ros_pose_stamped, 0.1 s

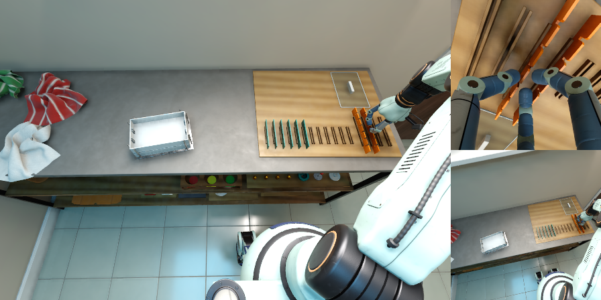R 457 -384 54, 0 0 -100, 1 100 0, 18, tips 0 -17 147, 15 8 147, -15 8 146. Base. Camera 31 209 739, 43 -1 -90, -1 -100 0
pose: {position: {x: 0.4566, y: -0.3836, z: 0.0540}, orientation: {x: 0.005, y: 1.000, z: 0.001, w: 0.001}}
gripper: {position: 0.0176}
thumb: {thumb_x: 0.0000, thumb_y: -0.0167, thumb_z: 0.1467}
index: {index_x: 0.0147, index_y: 0.0083, index_z: 0.1466}
middle: {middle_x: -0.0148, middle_y: 0.0082, middle_z: 0.1464}
base: {forward: 0.0000, left: 0.0000, turn_left: 0.000}

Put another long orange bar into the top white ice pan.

pose: {position: {x: 0.4566, y: -0.3837, z: 0.0420}, orientation: {x: 0.006, y: 1.000, z: 0.001, w: 0.001}}
thumb: {thumb_x: 0.0000, thumb_y: -0.0168, thumb_z: 0.1467}
index: {index_x: 0.0143, index_y: 0.0086, index_z: 0.1468}
middle: {middle_x: -0.0148, middle_y: 0.0082, middle_z: 0.1467}
base: {forward: -0.0001, left: 0.0000, turn_left: 0.000}
